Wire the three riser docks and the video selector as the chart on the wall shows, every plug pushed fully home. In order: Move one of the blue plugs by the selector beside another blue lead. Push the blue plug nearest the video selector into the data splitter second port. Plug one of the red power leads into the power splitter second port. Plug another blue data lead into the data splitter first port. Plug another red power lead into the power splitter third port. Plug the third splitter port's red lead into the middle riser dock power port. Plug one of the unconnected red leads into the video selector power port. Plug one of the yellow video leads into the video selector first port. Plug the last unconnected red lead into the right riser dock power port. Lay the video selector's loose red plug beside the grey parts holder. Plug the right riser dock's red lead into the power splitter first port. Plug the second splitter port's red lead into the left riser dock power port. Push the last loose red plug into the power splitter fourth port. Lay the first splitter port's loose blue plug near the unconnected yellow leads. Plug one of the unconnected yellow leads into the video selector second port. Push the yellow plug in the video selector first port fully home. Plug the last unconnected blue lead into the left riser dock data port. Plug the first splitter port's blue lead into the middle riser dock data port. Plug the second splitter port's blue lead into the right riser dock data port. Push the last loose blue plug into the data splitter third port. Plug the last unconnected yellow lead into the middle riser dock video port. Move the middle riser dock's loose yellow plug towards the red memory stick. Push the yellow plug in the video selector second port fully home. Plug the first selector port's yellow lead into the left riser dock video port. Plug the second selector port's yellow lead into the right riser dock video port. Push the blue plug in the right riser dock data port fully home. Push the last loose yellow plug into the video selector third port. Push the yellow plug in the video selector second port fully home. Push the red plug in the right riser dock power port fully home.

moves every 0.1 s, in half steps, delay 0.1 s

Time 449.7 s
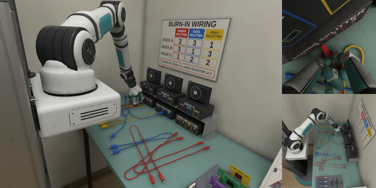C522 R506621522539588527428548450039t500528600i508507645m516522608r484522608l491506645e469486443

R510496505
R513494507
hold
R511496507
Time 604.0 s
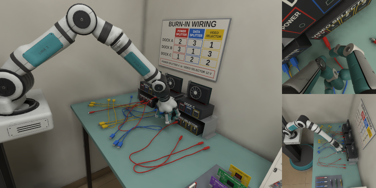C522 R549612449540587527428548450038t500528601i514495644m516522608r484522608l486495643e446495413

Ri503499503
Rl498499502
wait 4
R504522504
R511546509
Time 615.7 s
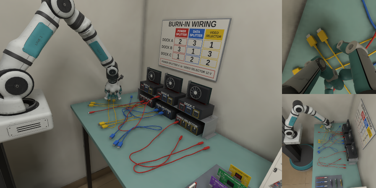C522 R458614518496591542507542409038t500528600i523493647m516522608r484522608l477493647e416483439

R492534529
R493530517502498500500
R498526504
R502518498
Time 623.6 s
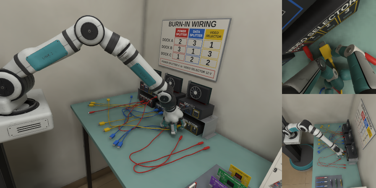C522 R557622442540587527428549451039t500528600i516499644m516522608r484522608l485497644e453504410

hold
hold
hold
hold
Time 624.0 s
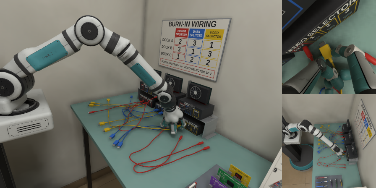C522 R557622442540587527428549451038t500528600i516499644m516522608r484522608l485497644e453504410

R502500504500492500500
R507500507500484500500
R507500507
R506498506
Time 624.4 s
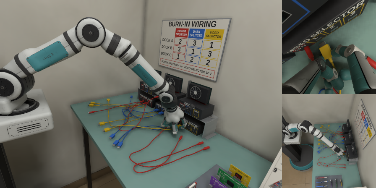C522 R559622443538587530431549446039t500528600i516499644m516522608r484522608l485497644e454506410

R506498506
R506498506
R506496506
R506494504
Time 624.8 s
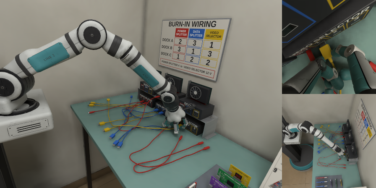C522 R560622444538588530431548446038t500528600i516500644m516522608r484522608l485498644e455507410

R506494504
R508496505
R511496507
R511496507500500498500
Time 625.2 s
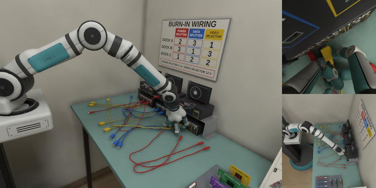C522 R561622445538588530431548446039t500528600i515503643m516522608r484522608l484501643e456508411

hold
hold
R502500502
R500500500
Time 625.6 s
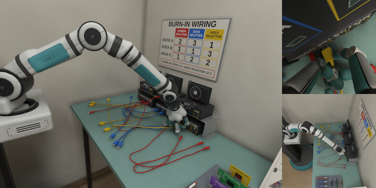C522 R561621445538588530431548446038t500528600i515504642m516522608r484522608l484502643e456508411

hold
hold
hold
hold
hold
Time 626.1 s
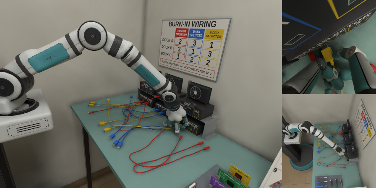C522 R561622445538588530431548446039t500528600i515504642m516522608r484522608l484502643e456508411

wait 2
R498500498
R494502496
R492502495
R492500495
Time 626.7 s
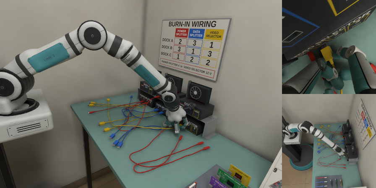C522 R560622445538587530431549446038t500528600i515502643m516522608r484522608l484499644e455507411

R492498495
hold
hold
hold
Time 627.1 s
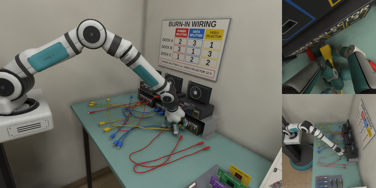C522 R559622444538587530431549446039t500528600i515500644m516522608r484522608l484497644e455506410

hold
hold
R504496502504496496500
R508496503507494491500
R510496503
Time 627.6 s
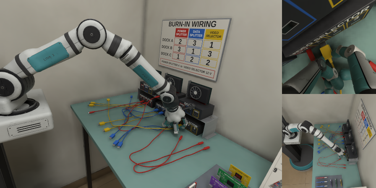C522 R560622444540586532433551446038t500528600i515500644m516522608r484522608l484497644e455507410

R510494503
hold
R504498504
hold
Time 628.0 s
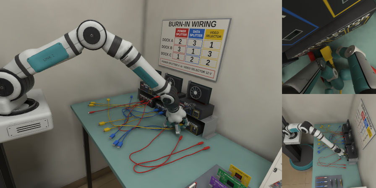C522 R561621444540585534435553446039t500528600i515502643m516522608r484522608l484500644e456507410

hold
R504498504
R506498506
R509496507
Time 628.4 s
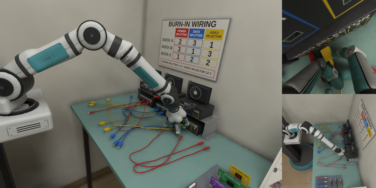C522 R562621445540585534435553446038t500528600i515502643m516522608r484522608l484501643e456508410

R509496507
hold
hold
R504500504
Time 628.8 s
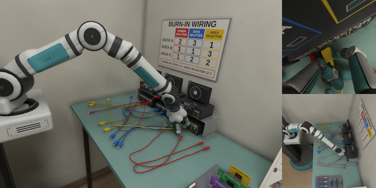C522 R562621445540585534435553446039t500528600i515504642m516522608r484522608l484503643e456508410

R502500502
hold
R502498502
hold
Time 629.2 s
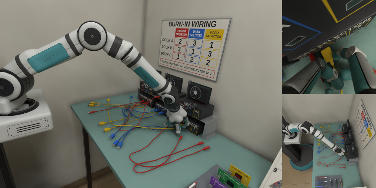C522 R562621445540585534435553446038t500528600i515504642m516522608r484522608l484502643e456508410

hold
Ri509497500l491497499
hold
Ri509497499l491497499
Ri509497499l492498500
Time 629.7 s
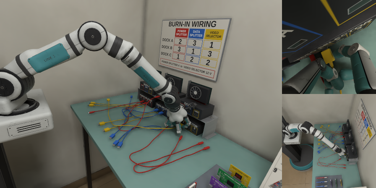C522 R563621446541585534435553446039t500528600i522501642m516522608r484522608l476500642e456508410

R496498498i504497501l499498502
Ri500495504l505497503
Ri496496503l511497501
Ri496497503l507497502
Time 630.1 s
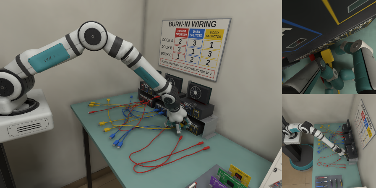C522 R563621445541585534435553446038t500528600i525496644m516522608r484522608l478496644e456508410

Ri497498502l502498502
Rl501498503
Rl501498503
hold
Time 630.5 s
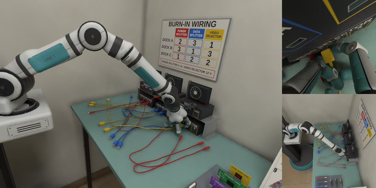C522 R563621445541585534435553446039t500528600i522494646m516522608r484522608l480493648e456508410

Rl501500500
R496500500498504502500l501501497
R494502500496508504500l497502498
R492502501496512504500l495502498
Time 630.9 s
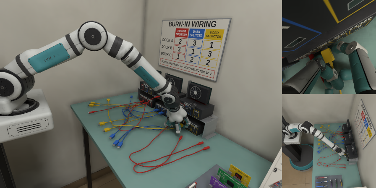C522 R562622446540586531432551447038t500528600i522494646m516522608r484522608l480494647e456508411

R492502499496512504500l499501499
R488502495l501500500
R483500491l502500501
R481498487l502501502
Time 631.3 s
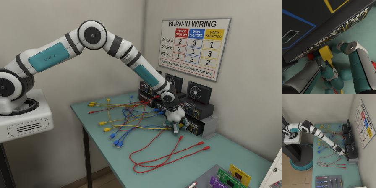C522 R560623444540587528428549450039t500528600i522494646m516522608r484522608l481494646e455506411

R483498487l501502502
Rl500501500
R496498496
Rl499499499
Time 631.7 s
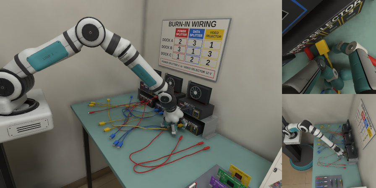C522 R558623443540587528428549450039t500528600i522494646m516522608r484522608l481495647e454505410

hold
Rl500499500
Ri491502500l509502500
hold
Ri491502500l510503499
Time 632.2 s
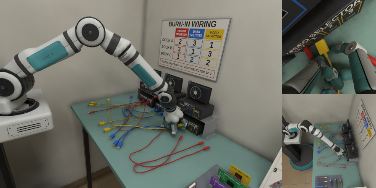C522 R558623443540587528428549450038t500528600i518494647m516522608r484522608l484495647e454505410

Ri490503498l510503497
Ri490503497
Ri488504496l512504494
Ri487503495l516505491
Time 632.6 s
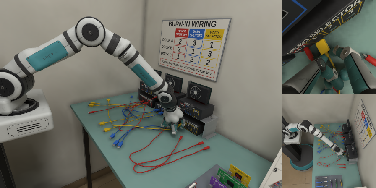C522 R558623443540587528428549450039t500528600i512497648m516522608r484522608l490497647e454505410

Ri485503493l518505489
Rl519504487
Rl519503487
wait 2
R502494502
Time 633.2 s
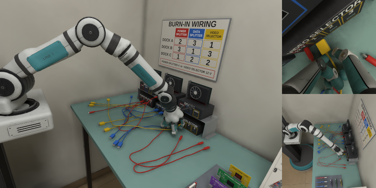C522 R558623443540587528428549450039t500528600i510498648m516522608r484522608l492499646e454505410

R508492505
R511490507
R511490509
R513492511l507494497
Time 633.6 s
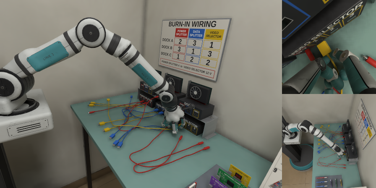C522 R559622444540587528428548450039t500528600i510503647m516522608r484522608l492503645e454506411

R515494511l510488495
R517492513l511488494
R517492515l513489493
R513492511l516490492
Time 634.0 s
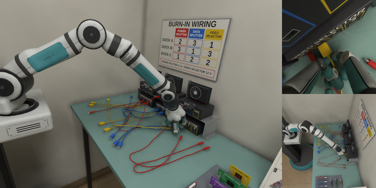C522 R561621445539588527428548450038t500528600i508505646m516522608r484522608l491505645e455507411

Rl518491491
hold
hold
R500494500
R492496495
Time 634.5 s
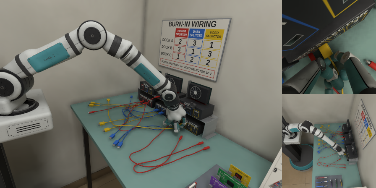C522 R561621445539588527428548450039t500528600i509507645m516522608r484522608l491506644e455507411

R492496497
Rl506495499
R500494500l509494497
Rl513493495
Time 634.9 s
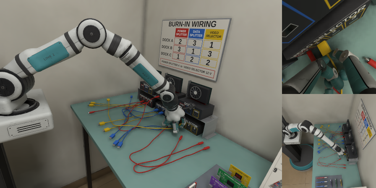C522 R560622444540588528428548450038t500528600i509501647m516522608r484522608l491501646e454506411

Ri505498500l499492499
Ri509498501l492493501
Ri510498501l492494501
Ri509498500l491495500
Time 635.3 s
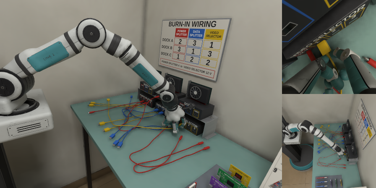C522 R559622444540588528428548450039t500528600i514500647m516522608r484522608l490499645e454506411

Ri509497500l491496500
Ri506498500l491496500
Ri503499501l491497499
Ri500498500l492497502
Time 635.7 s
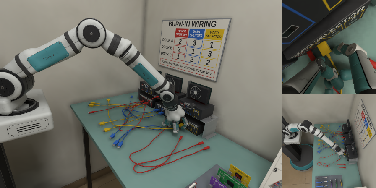C522 R560621444540587528428549450038t500528600i524497647m516522608r484522608l480495644e454506411

Ri499497499l496498503
Ri499496499l499498503
hold
Rl502500500
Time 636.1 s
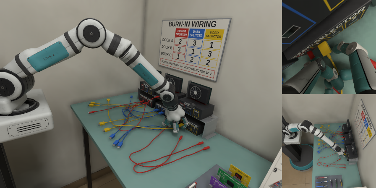C522 R560621444540587528428549450039t500528600i523493647m516522608r484522608l476493646e454506411

Rl501500500
R496494498
R485478491
R470458478
R454444455500498500500
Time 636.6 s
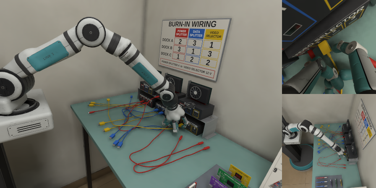C522 R558618443540587528429549450038t500528600i523493647m516522608r484522608l476493646e451501410

R443444434500494500500
R445460412500486502500
R456478397500480500500
R463490391496476496500
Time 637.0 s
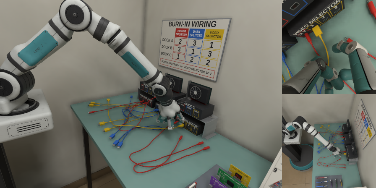C522 R547608427538587531432549445039t500528600i523493647m516522608r484522608l476493646e443490400

R463494391491474493500
R463494391485476485500
R464498395480476479500
R465504409480478478500
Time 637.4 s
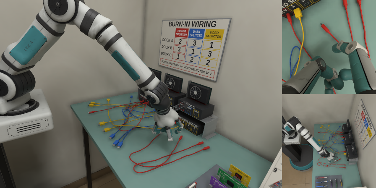C522 R539607403540586531449549430038t500528600i523493647m516522608r484522608l476493646e437485390

R470510420482482475500
R477518440486488481500
R485524461491492489500
R492520481493494493500
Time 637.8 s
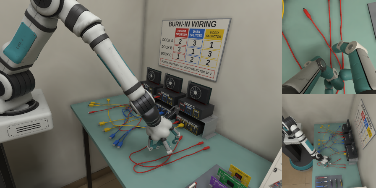C522 R534610388550582527465547419039t500528600i523493647m516522608r484522608l476493646e435484385

hold
hold
hold
hold
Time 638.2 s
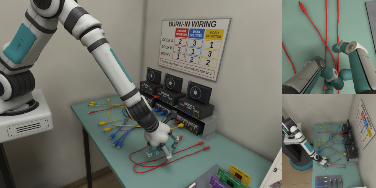C522 R533612386551582526468546418038t500528600i523493647m516522608r484522608l476493646e435484385

R498496500
R498486500e500488500
R498470500e500470500
R498454500e498458500
R498446498e494454500
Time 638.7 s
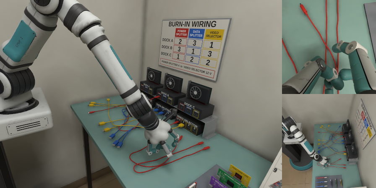C522 R533608386551582526468546417039t500528600i523493647m516522608r484522608l476493646e435479385

R496450500e496456500
R498456500e500458500
R498458500e500460500
R498460498e500462500
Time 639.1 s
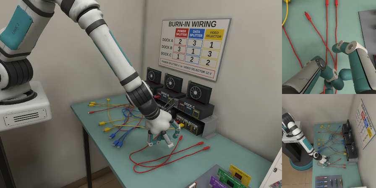C522 R533597386551582526467546418038t500528600i523493647m516522608r484522608l476493646e434469385

R498466500e504464500
R498480500e508476497
hold
hold
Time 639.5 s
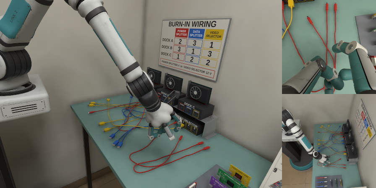C522 R533592386551582526468546417039t500528600i523493647m516522608r484522608l476493646e436464385

hold
hold
hold
B504499500
